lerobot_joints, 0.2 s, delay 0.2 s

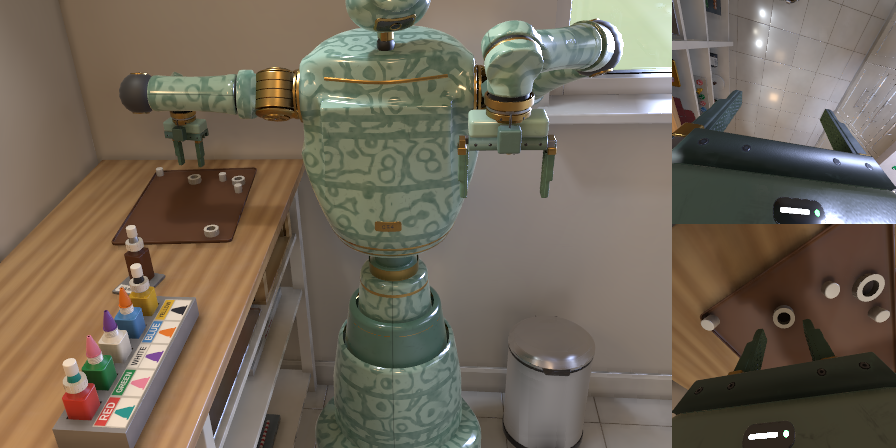R joints 130 84 73 99 -65 -87 -146, -216 -570 948, 1 -1 -100, 22 98 0, 52. L joints 131 29 -108 71 162 -124 83, 533 207 1240, 0 0 -100, 0 100 0, 110. Torso joints 352. Base. Camera 1537 102 1746, -86 -14 -49, -12 99 -6
{"right_j1.pos": 130.5, "right_j2.pos": 83.9, "right_j3.pos": 72.9, "right_j4.pos": 99.0, "right_j5.pos": -65.1, "right_j6.pos": -86.9, "right_j7.pos": -145.7, "right_grip.pos": 47, "left_j1.pos": 130.6, "left_j2.pos": 28.7, "left_j3.pos": -107.9, "left_j4.pos": 70.7, "left_j5.pos": 161.6, "left_j6.pos": -124.1, "left_j7.pos": 83.0, "left_grip.pos": 100, "t1.pos": 352.2, "forward.pos": 0.0, "left.pos": 0.0, "turn_left.pos": 0.0}

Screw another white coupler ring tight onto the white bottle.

{"right_j1.pos": 130.8, "right_j2.pos": 84.5, "right_j3.pos": 73.7, "right_j4.pos": 98.4, "right_j5.pos": -65.4, "right_j6.pos": -85.5, "right_j7.pos": -146.1, "right_grip.pos": 47, "left_j1.pos": 130.6, "left_j2.pos": 28.7, "left_j3.pos": -107.9, "left_j4.pos": 70.8, "left_j5.pos": 161.6, "left_j6.pos": -124.1, "left_j7.pos": 83.0, "left_grip.pos": 100, "t1.pos": 352.2, "forward.pos": -0.1, "left.pos": 0.0, "turn_left.pos": 0.0}
